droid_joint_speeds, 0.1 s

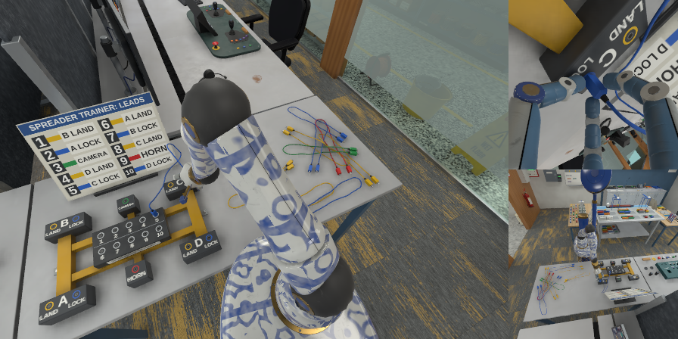R joints -32 40 -4 122 -11 -21 10, 528 262 873, 54 33 -78, 67 40 63, 23, tips 0 -18 145, 19 10 146, -17 9 147. Torso joints 570. Base. Camera 11 134 1584, 56 -13 -81, -23 -97 0

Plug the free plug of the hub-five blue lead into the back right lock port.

[0.00, -0.21, 0.00, 0.20, -0.01, 0.01, -0.01, 0.83, 0.000, 0.000, 0.000, 0.000, 0.000, 0.000, 0.000, 0.000, 0.000, 0.000, 0.000, 0.000, 0.00]
